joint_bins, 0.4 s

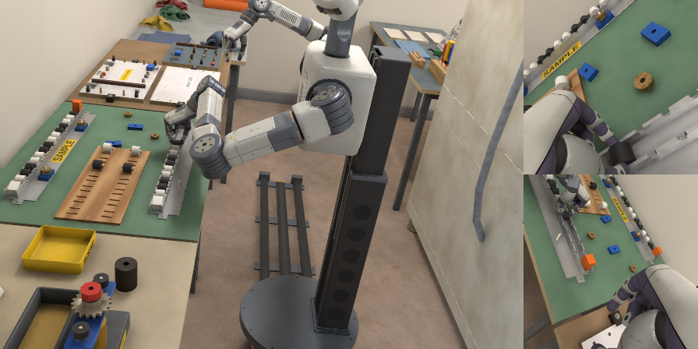R joints 102 107 -80 117 114 -78 -27, 355 -440 225, 0 0 -100, 77 64 0, 25, tips 15 19 124, 15 75 125, 6 43 74, -10 40 66, -21 39 59. L joints 61 5 -75 100 25 -100 79, 510 -86 32, 0 0 -100, -100 -1 0, 11, tips 15 -26 124, 15 -60 126, 6 -45 63, -11 -43 55, -22 -42 50. Torso joints 672. Base. Camera 301 1512 813, -5 -88 -48, -99 -1 12

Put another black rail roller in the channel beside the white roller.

128 128 128 128 128 128 128 65 128 128 128 128 128 128 128 128 128 128 128 128 128 128 128 130 128 130 129 130 125 127 0 127 142 131 126 115 132 128 128 128 128 128 128 128 128 128 128 128 128 128
